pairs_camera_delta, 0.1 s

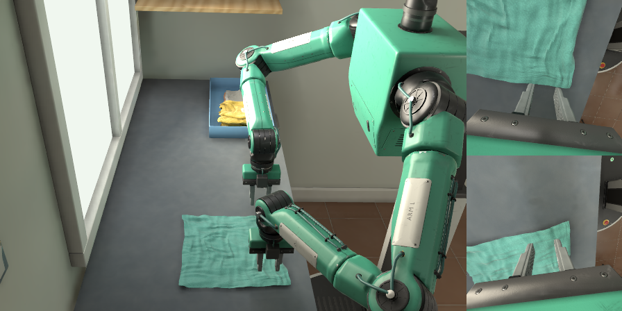R 82 140 1474, -2 86 50, 100 0 3, 35. L 93 289 1250, -2 79 61, 100 0 4, 35. Base. Camera 1782, 3 -83 -55

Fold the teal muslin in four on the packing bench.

R: position x=-31 y=-3 z=-5 rotation rx=+2.1 ry=+0.2 rz=+0.0 | L: position x=-31 y=-3 z=-5 rotation rx=-2.2 ry=-0.1 rz=+0.2 | base forward=+0 left=+0 turn_left=+0.0
